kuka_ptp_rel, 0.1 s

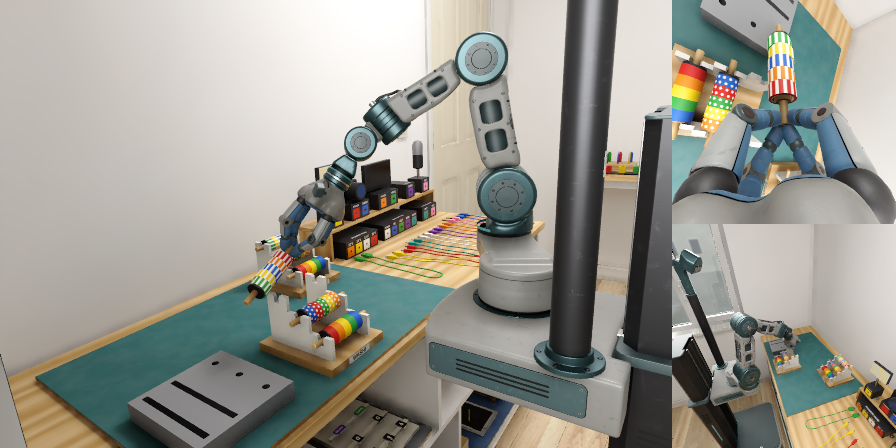R joints 62 -85 3 126 -19 16 55, 495 121 996, 38 50 -78, 90 -40 18, 3, tips 0 -15 157, 17 0 157, 0 7 153, -10 0 153. Torso joints 578. Base. Camera -181 799 1294, 61 -75 -26, -78 -62 -7

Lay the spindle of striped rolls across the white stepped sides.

PTP_REL {A1 5.54, A2 -1.35, A3 3.45, A4 -1.54, A5 -4.34, A6 -1.54, A7 0.12}
GRIP(0.0)
